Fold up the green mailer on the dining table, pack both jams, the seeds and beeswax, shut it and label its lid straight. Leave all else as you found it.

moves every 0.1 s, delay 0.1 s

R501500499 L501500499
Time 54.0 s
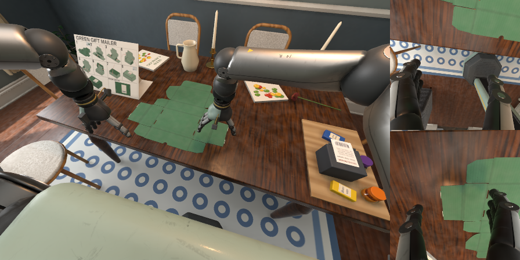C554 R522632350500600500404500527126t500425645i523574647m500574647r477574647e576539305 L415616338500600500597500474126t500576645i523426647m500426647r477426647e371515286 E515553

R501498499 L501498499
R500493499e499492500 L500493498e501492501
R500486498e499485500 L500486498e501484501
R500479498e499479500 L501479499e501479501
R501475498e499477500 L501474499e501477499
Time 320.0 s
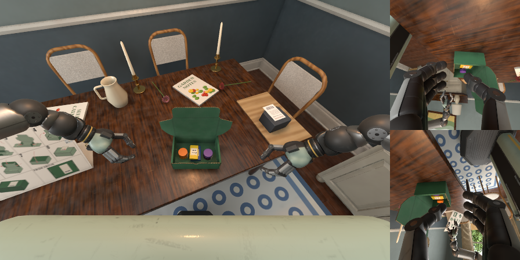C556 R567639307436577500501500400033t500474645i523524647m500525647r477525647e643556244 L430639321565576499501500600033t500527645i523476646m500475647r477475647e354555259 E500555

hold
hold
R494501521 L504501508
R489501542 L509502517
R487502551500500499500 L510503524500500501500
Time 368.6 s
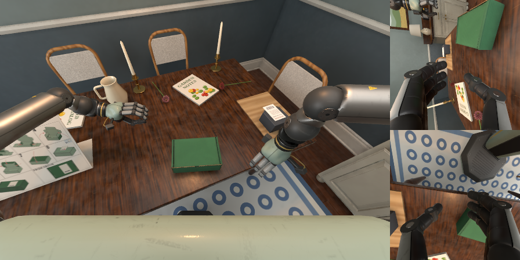C556 R564638306494600496419493441049t500466645i523533646m500532646r477532646e629539282 L437631360593537506463593498034t500527644i523476647m500475647r477475647e366576281 E500555

B511485488
R503502501 B517476480
B523469474
B527463469
B530457465
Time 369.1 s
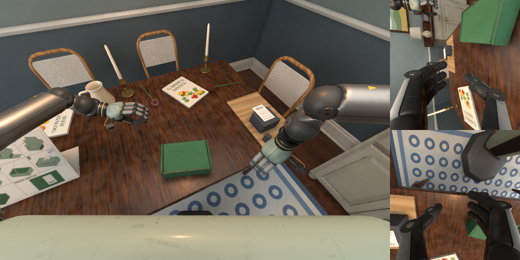C555 R564638307495600496419494441049t500466645i523533646m500532646r477533646e631539283 L438631361593537506463593498034t500527644i523476647m500475647r477475647e367576282 E500555

B533452461
B536448457
B537445455
B538443453
B537445455
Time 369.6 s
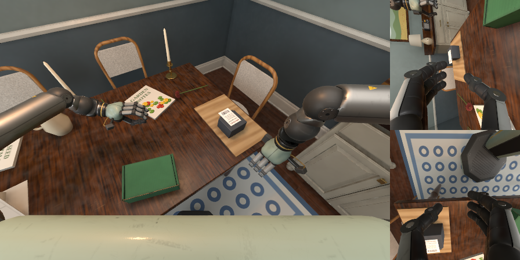C556 R564638307495600496419494441049t500466645i523533646m500532646r477533646e630539283 L438631360593537506463593498034t500527644i523476647m500475647r477475647e367576282 E500555

B536447456
B536448457
B532454462
B529459465
B526464469
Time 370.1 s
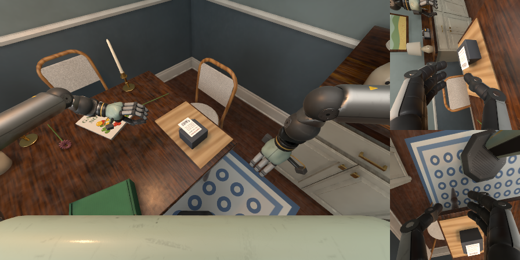C556 R563639306494600496419493441049t500466645i523533646m500532646r477533646e629539282 L437631359592538506462593497034t500527644i523476647m500475647r477475647e365576280 E500555

B521471476
B515478482
B510486488
B504494495
hold
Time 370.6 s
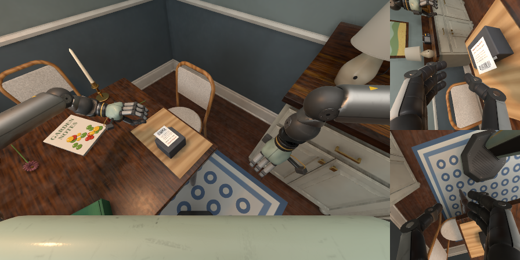C556 R563639306494600496419493441049t500466645i523533646m500532646r477533646e628539281 L437631359592538506462593497034t500527644i523476647m500475647r477475647e365576280 E500555

hold
hold
hold
hold
hold
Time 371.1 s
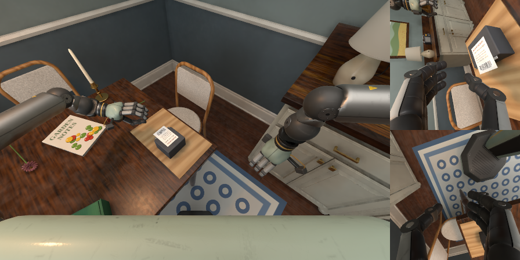C556 R564638306495600496419493441049t500466645i523533646m500532646r477533646e630539283 L437631360593537506463593498034t500527644i523476647m500475647r477475647e366576281 E500555

hold
hold
L488519502500500492500
L478538506501500485500
L481548506501500485500
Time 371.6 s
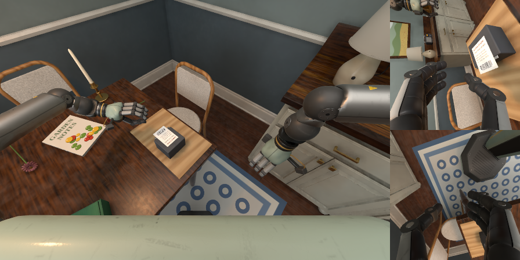C556 R564638307494600496419493441049t500466645i523533646m500532646r477533646e629539283 L435634361594533506467594498033t500527644i523476647m500475647r477475647e367578283 E500555

L492547504501500489500
L504550499
L512548496500499498500
L509531496
L503512497
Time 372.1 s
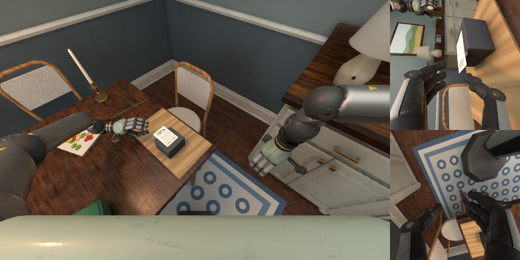C556 R564638306494600496419493441049t500466645i523533646m500532646r477533646e629539282 L432659362598516506484599499033t500527644i523476647m500475647r477475647e385592295 E500555

L500502499
L500501499500500501500
hold
L502500499
L510502498
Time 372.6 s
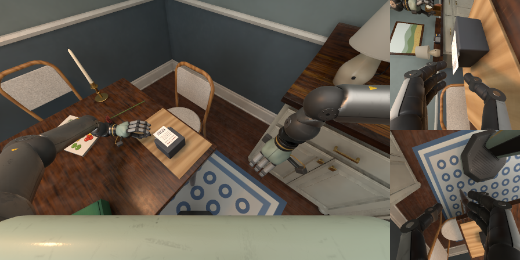C556 R564638306494600496419493441049t500466645i523533646m500532646r477533646e630539282 L433662361598517506483599499033t500527644i523476647m500475647r477475647e387594295 E500555

L518504497
L522504498
L521503498
L513502498
L504500499
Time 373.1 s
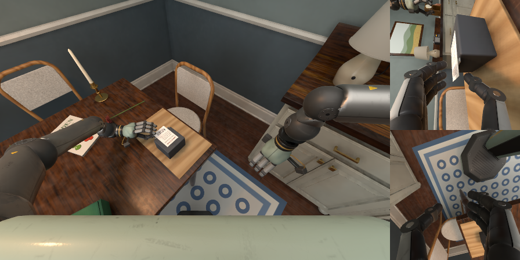C556 R564638306494600496419493441049t500466645i523533646m500532646r477533646e629539282 L441664361598517506483599499033t500527644i523476647m500475647r477475647e387596294 E500555

hold
Li500502500m500502500r500502500
Lt500496501i500505500m500506500r500505500
hold
Lt500496500i500505500m500506500r500505500
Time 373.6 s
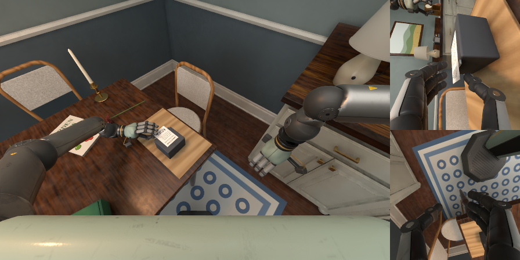C556 R564638306494600496419493441049t500466645i523533646m500532646r477533646e629539282 L442664361598517506483599499029t500526645i523478647m500478647r477478647e387596293 E500555

Lt500495500i500505500m500506500r500505500
Lt500494500i500505500m500506500r500505500
Li500505500m500506500r500505500
Lt500495500i500505500m500506500r500505500
Lt500495500i500505500m500506500r500505500
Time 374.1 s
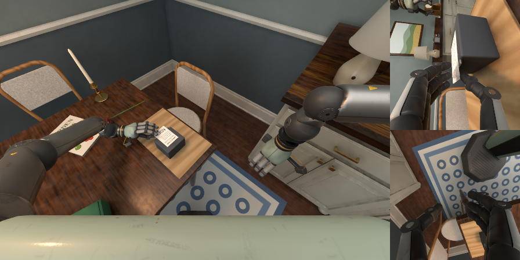C556 R564638306494600496419493441049t500466645i523533646m500532646r477533646e629539282 L442664361598517506483599499014t500519645i523485647m500487647r477485647e387596293 E500555

Lt500495500i500505500m500506500r500505500
Lt500495500i500505500m500506500r500505500
Lt500495500i500505500m500505500r500505500
Lt500495500i500505500r500505500
Lt500495500i500505500r500505500
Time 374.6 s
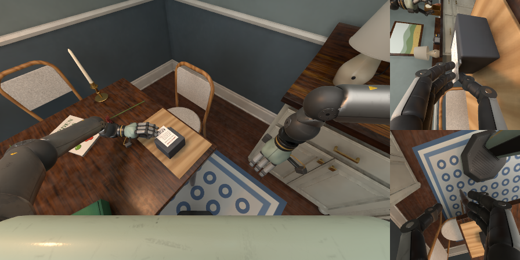C556 R564638306494600496419493441049t500466645i523533646m500532646r477533646e629539282 L442664361598517506483599499000t500513645i523492647m500494647r477491647e387596293 E500555

Lt500494500
Lt500498499i500501500m500503499r500501500
L501500499t500494496i500503498m500506497r500502498
Lt500490494i500505497m500509496r500505497
Lt500488494i500506497m500510496r500505497
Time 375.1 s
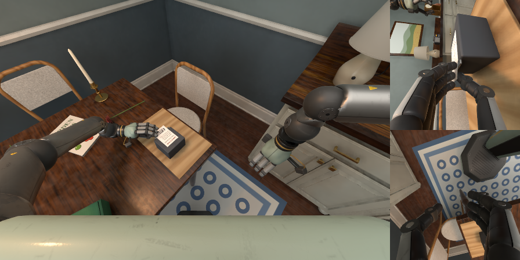C556 R564638306494600496419493441049t500466645i523533646m500532646r477533646e629539282 L443664361598517506483599499000t500510645i523495646m500494647r477496646e387596293 E500555

L500500499
Li500504498
hold
hold
L500500499m500509496
hold
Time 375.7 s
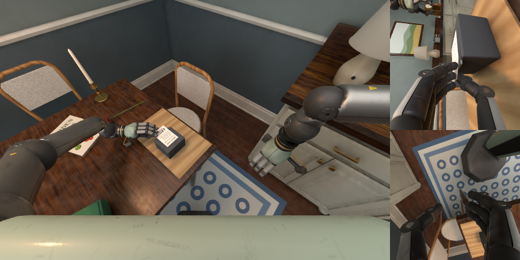C556 R564638306494600496419493441049t500466645i523533646m500532646r477533646e629539282 L443664361598517506483599499000t500509644i523496646m500495647r477496645e387596293 E500555

hold
L499499499
L496496502
L493493505
L490491508
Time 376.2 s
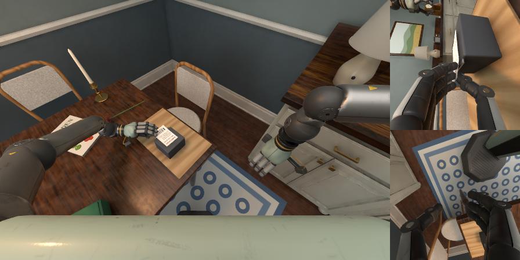C556 R563638306494600496419493441049t500466645i523533646m500532646r477533646e629539282 L442662362598517506483599499000t500508644i523497645m500495647r477497645e386596294 E500555

L490489508m500510495r500501500
L490485508
L489480508m500511495r500502500
L490476505
L491470502500501500500
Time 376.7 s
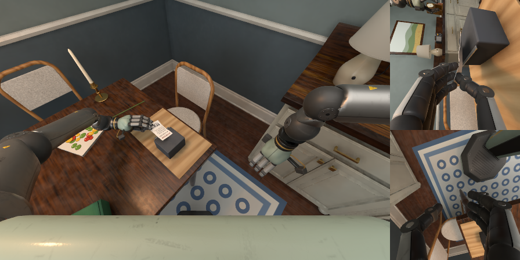C556 R564638306494600496419493441049t500466645i523533646m500532646r477533646e629539282 L436654366598517506483599499000t500508644i523498645m500495647r477499644e385591296 E500555

L493465501
L494466500
L496480499
L498493499
L501500499500500500500i500502500m500512495
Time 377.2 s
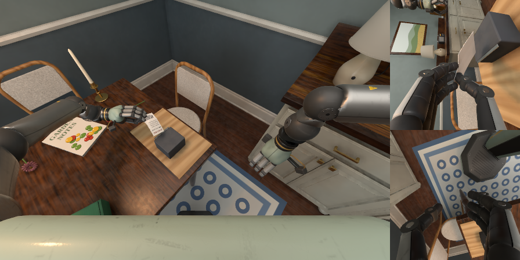C556 R564638306494600496419493441049t500466645i523533646m500532646r477533646e630539282 L433639367598517506483599499000t500508644i523498645m500495647r477501644e378583293 E500555

hold
hold
L511497496502496502500
L521492493505491503500e475514460
L524489492506488504500e475516452
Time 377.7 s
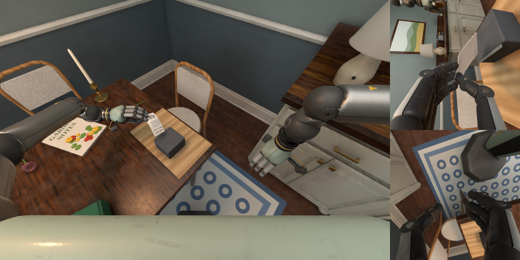C556 R564638306494600496419493441049t500466645i523533646m500532646r477533646e629539282 L436638367598519510481598500000t500508644i523498646m500495647r477501644e376584290 E500555

L526486492507486505500e480515455
L528487493507486506500e486512461
L529489494507486505500m500513494r500501499e490507470
L529491494507485505500
L529492492506485505500
